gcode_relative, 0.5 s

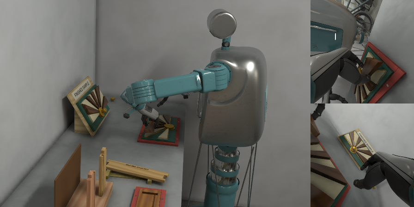R 461 -170 863, 47 9 -88, 75 48 45, 23, tips 15 20 124, 15 73 125, 6 44 74. L 387 93 838, 11 -50 -86, 97 22 0, 17, tips 15 -24 125, 16 -68 126, 7 -45 63. Base. Camera -125 1620 1529, 29 -90 -34, -94 -33 7

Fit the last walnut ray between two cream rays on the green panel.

T1 G91 G1 X0.0 Y0.0 Z0.0 A0.0 B0.0 C0.0 S23.3
T2 G91 G1 X-19.1 Y-7.7 Z-9.5 A0.3 B0.0 C-20.7 S1.8
